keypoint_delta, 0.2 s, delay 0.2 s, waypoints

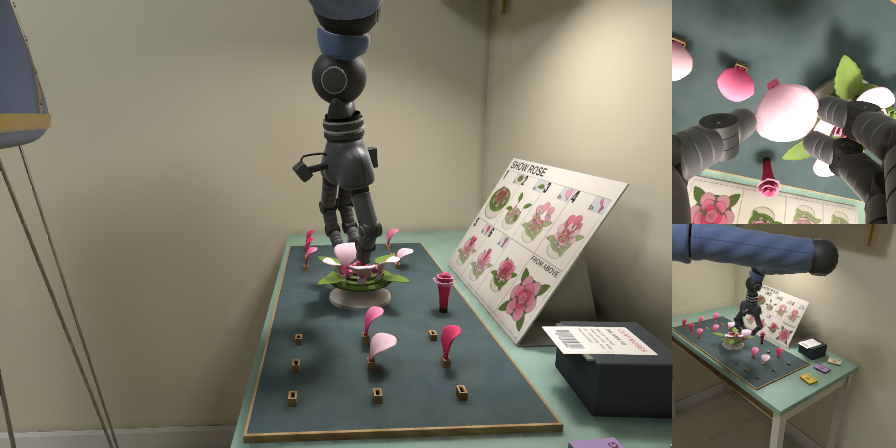R 26 206 723, 8 98 19, -40 -14 90, 41, tips 0 -33 176, 15 34 178, -15 27 176. Base. Camera 1174, 0 23 97, 100 2 0

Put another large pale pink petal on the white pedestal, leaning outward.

R489499597491499520479504479t500507498i500492498m500500500
